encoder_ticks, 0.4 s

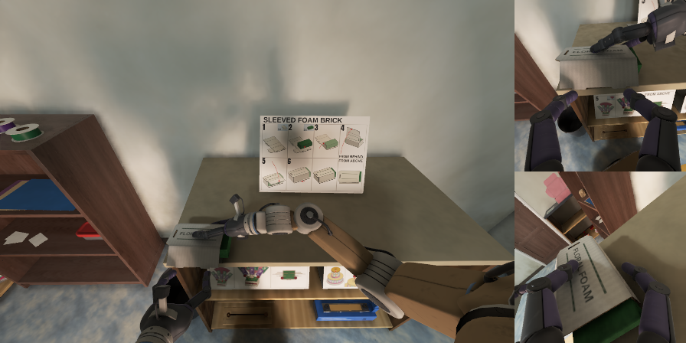R joints 24 14 -26 92 -46 -23 154, 484 -16 50, 49 76 -42, 57 -64 -51, 66, tips 0 -42 147, 0 41 146. L joints 13 19 -83 123 67 -44 81, 365 49 46, 83 -36 -43, -39 -92 0, 71, tips 0 44 146, 0 -43 147. Torso joints 486. Base. Camera 101 -32 549, 73 -29 -62, -36 -93 0
2324,2212,1749,3091,1524,1789,3805,66,0,-42,147,0,41,146,2195,2268,1105,3446,2809,1543,2974,71,0,44,146,0,-43,147,486,0,0,2048

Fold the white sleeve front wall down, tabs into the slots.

2324,2211,1748,3091,1526,1787,3803,64,0,-40,146,0,41,146,2240,2251,1137,3416,2756,1470,3014,71,0,44,146,0,-44,147,486,0,0,2048
